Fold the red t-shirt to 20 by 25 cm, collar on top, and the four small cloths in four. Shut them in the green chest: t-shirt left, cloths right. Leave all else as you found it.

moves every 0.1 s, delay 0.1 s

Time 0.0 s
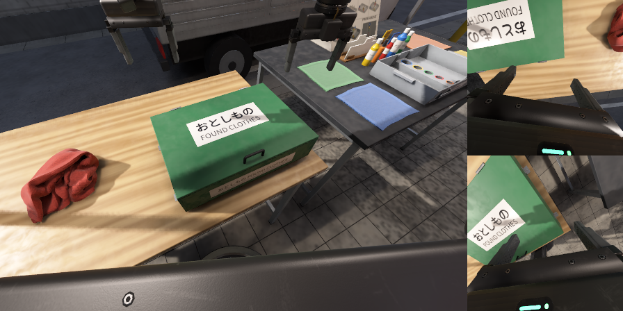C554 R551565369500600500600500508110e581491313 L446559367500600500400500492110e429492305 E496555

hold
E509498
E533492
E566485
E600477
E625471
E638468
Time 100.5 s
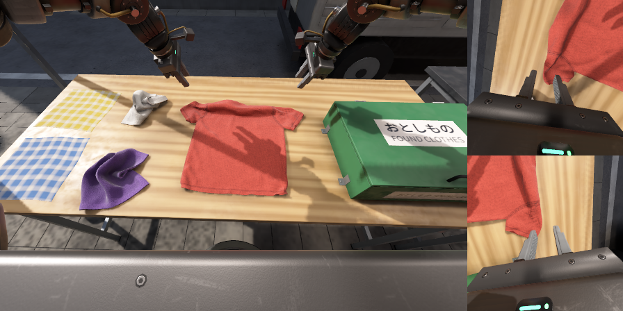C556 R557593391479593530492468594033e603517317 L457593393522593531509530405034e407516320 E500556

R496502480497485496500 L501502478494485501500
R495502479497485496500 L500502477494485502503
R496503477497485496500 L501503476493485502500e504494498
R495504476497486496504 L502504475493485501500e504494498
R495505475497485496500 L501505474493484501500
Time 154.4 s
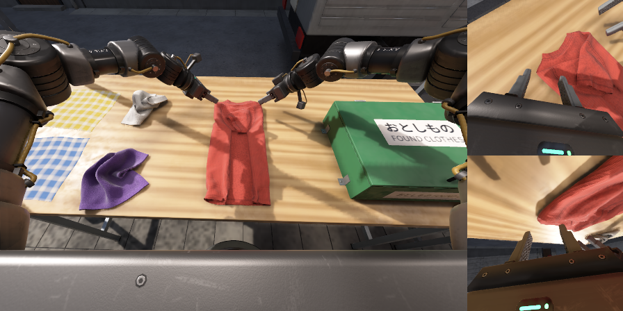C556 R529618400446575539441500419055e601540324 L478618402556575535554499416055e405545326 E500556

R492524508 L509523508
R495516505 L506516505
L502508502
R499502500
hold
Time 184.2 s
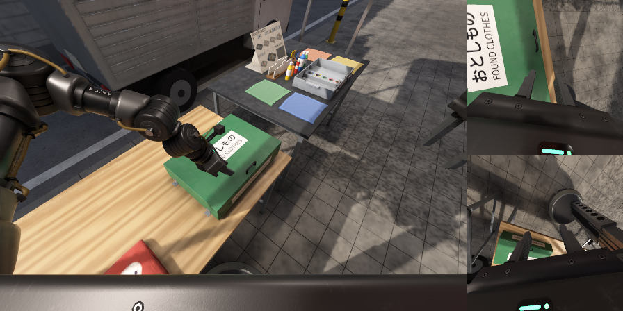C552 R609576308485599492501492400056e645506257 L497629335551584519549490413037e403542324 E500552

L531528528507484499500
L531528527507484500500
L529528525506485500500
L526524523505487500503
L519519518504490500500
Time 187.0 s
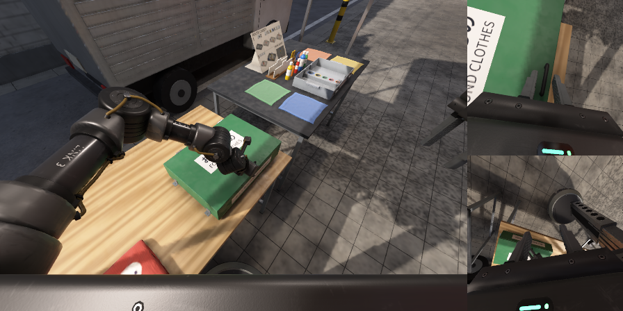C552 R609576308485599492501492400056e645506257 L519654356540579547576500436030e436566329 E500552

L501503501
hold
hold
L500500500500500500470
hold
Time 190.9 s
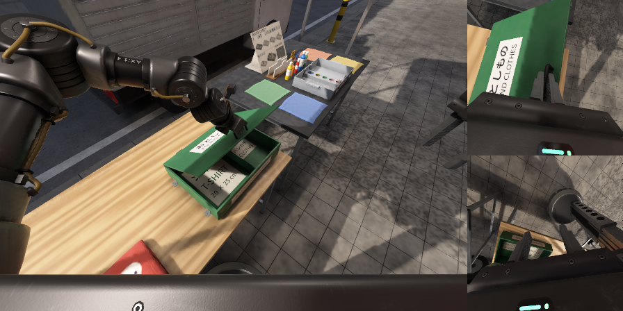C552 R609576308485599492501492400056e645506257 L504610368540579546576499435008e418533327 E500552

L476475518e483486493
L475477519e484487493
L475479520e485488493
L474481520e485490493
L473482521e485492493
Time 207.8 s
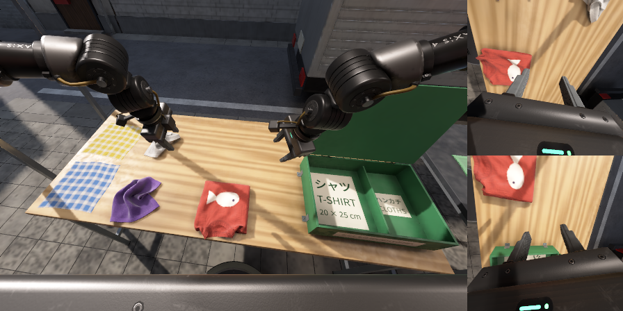C552 R537611340479593529477466591059e604515314 L447611352513596524510474596061e385527312 E500552

hold
R500502500 L500502500
R500507500e500507500 L500507500e500507500
R500513500e500513500 L500513500e500513500
R500519500e500519500 L500519500e500519500
R500524500e500523501 L500524500e500523501
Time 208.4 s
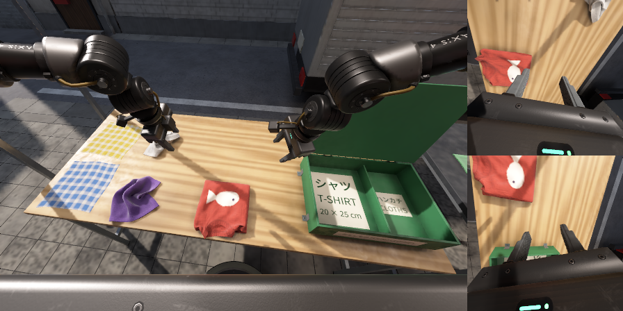C552 R537612340479593529477466591059e604515314 L447612352513596524510474596061e385527313 E500552

R500527500e500526502 L500527500e500525501
R500524500e500524501 L500524500e500523500
R500522500e500523500 L500522500e500523500
R500522499e500523500 L500522499e500523500
R500521499e500521499 L500521499e500522500
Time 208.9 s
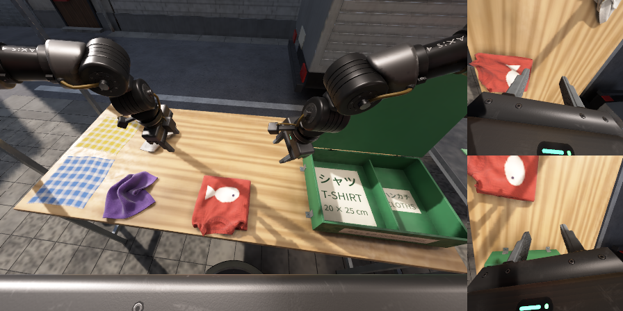C552 R537613340479593529477466591059e604516314 L447613352513596524510474596061e385528313 E500552

R500522500e500522500 L500522500e500522500
R500522500e500522500 L500521500e500522500
R500522500e500522500 L500521500e500521500
R500521500e500521499 L500521500e500521500
R500522500e500522500 L500523500e500523500
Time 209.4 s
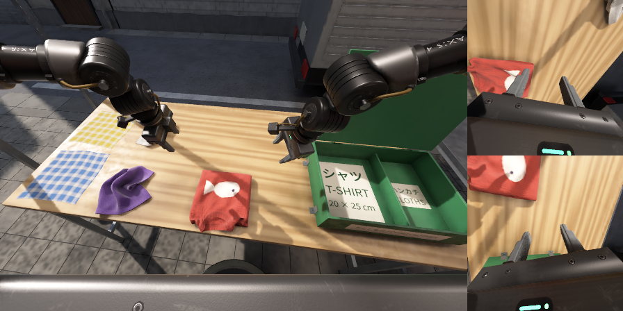C552 R537613340479593529477466591059e604516315 L447613352513596524510474596061e385528313 E500552

R500521500e500522500 L500522500e500522500
R500521500e500521500 L500521500e500521500
R500521500e500521500 L500521500e500521500
R500520500e500521500 L501520500e500521500
R500517500e501518498 L500517500e500519499
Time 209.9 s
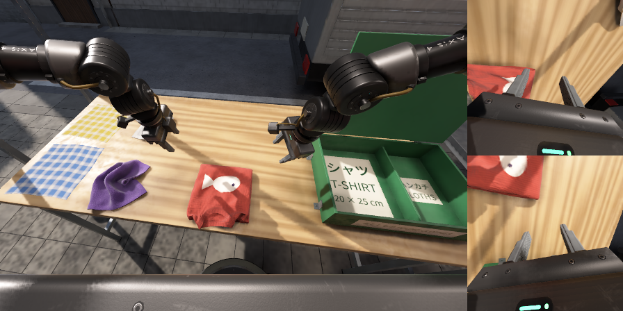C552 R537613340479593529477466591059e604516315 L447613352513596524510474596061e385528313 E500552

R500511500e501513497 L500511500e500513498
R500505499 Le500506499
hold
hold
hold
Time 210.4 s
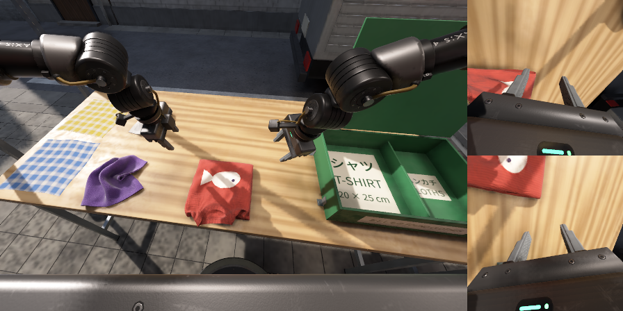C552 R537611340479593529477466591059e604515314 L447611352513596524510474596061e385527312 E500552

hold
R499501500 L501501500
R493502501498502500500 L507502498498500500500
R485504502495504501500 L515504497496500501500
R476508504492507502500 L524508497494501501500
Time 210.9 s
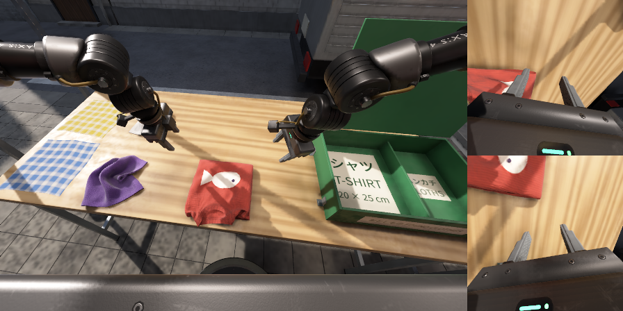C552 R536612341479594528478467592059e603515315 L448612352513596523510475596061e386527313 E500552

R469513504489509502500 L530512496492501502500
R468516505488510502500 L531516496491501502500
R469518504488510502500 L529518496490501502500
R474520503488510502500e475517513 L525520496490501501500
R478522502488510502500e478520512 L522521496491501502500
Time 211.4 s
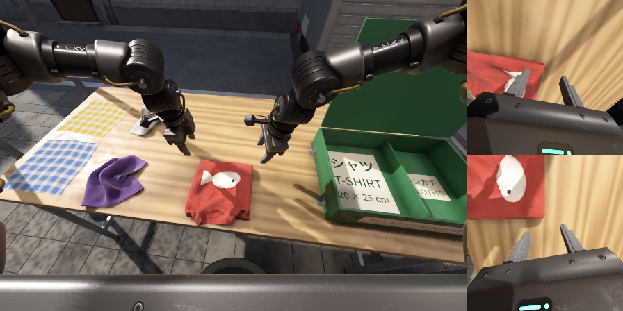C552 R521618342479597514493484598059e589521322 L462618350510599510511489599061e401530322 E500552

R482524502489509502500e481523511 L519524496492501502500
R485526502490507501500e483525510 L516526498492501502500
R488529502491506501500e484524508 L512530498492501502500
R490531501491505500500e485527508 L510531497493501502500
R494525500494503500500e490523506 L505525498495500501500
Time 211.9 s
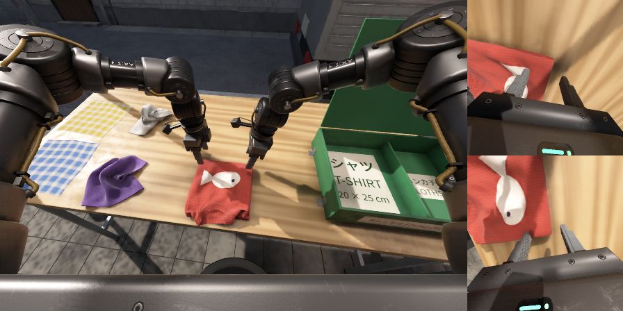C552 R512631344478598498507504600059e578532328 L471631349507600494513505599061e416539327 E500552

R497517499496502500500e494514503 L503517498497500501500
R499508499e497507501 L501508499
hold
R500499500 L500499500
hold
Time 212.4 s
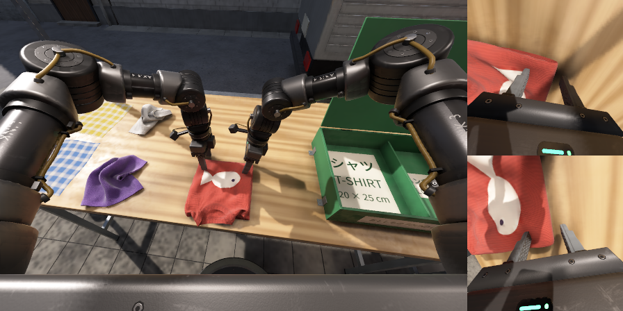C552 R510638344478597492511510599059e575538329 L473638348505599489513511599061e420544329 E500552

hold
R500501500
L500501500
R499502500 L500502500
R499502500 L500503499
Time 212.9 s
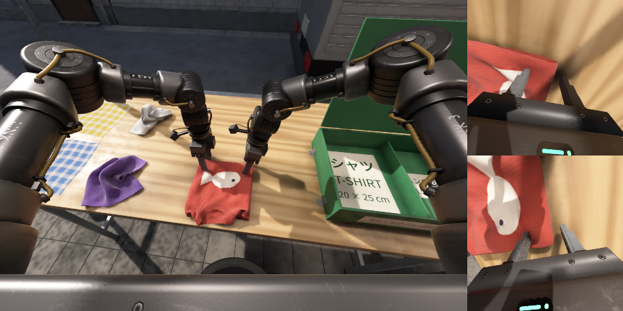C552 R510639344478597492511510599059e575539329 L473639348505599489513510599061e420544329 E500552

R499503499 L500503499
R500503499 L500503499
L500503500
R500502500 L500503500
R499502500 L501503500
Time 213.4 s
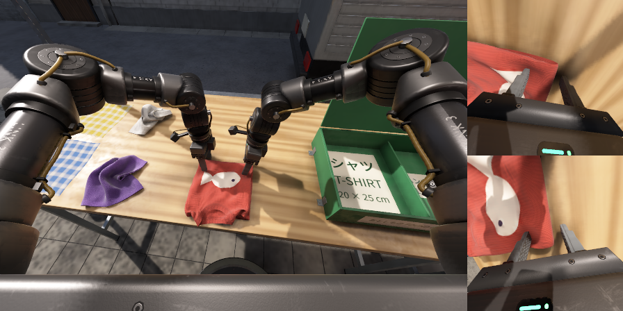C552 R510640343478597492511510599059e575540329 L473640348505599489513510599061e420545329 E500552

R499503500 L501503499
R499502500 L500502499
R500503499 L500502499
R499502498500500500489 L500502499500500500487
R499501497 L500501497
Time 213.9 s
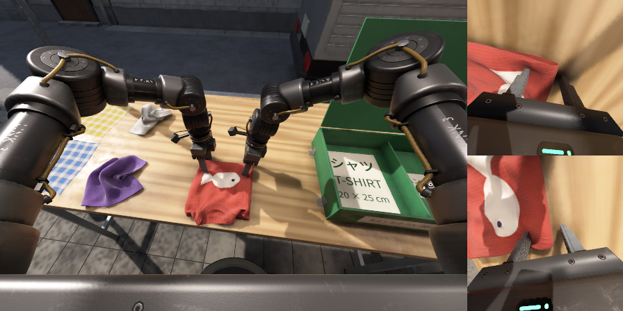C552 R510641343478597492511510599059e575541330 L473641348505599489514510599061e421546329 E500552

R499500496500500500477 L499500495500500500475
R500500495 L499500495
R500500495500500500479 L499501495500500500490
R499501495 L499501495500500500490
R499501495500500500490 L499501495500500500490
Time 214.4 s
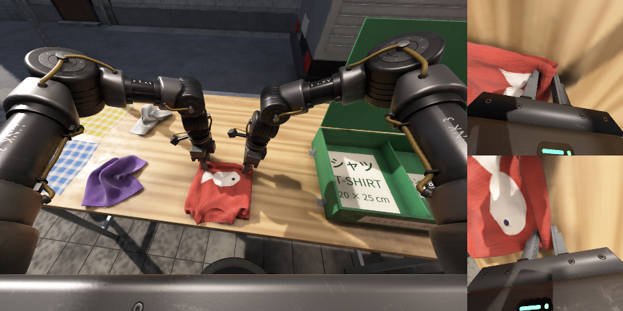C552 R509641341478597492511510599024e575541330 L473642345505599489514510599026e420547329 E500552

R499501494500500500490 L499502495500500500490
R499501494500500500492 L499502495500500500491
R499502495500500500492 L499502494500500500491
R499501496 L499502496500500500495
R500501498 L499502498499500500495
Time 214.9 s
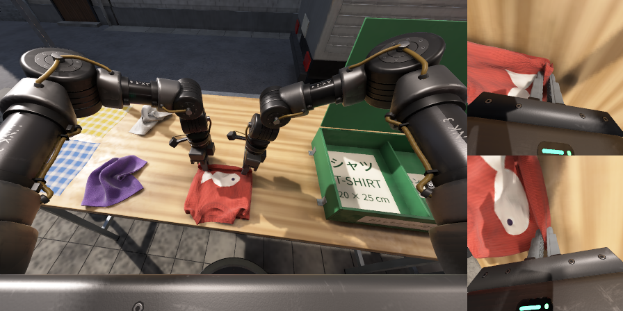C552 R509642339478597492511510599009e575541330 L473641343505599489514510599008e418547329 E500552

R500501499
L500502499500500500500
hold
hold
hold
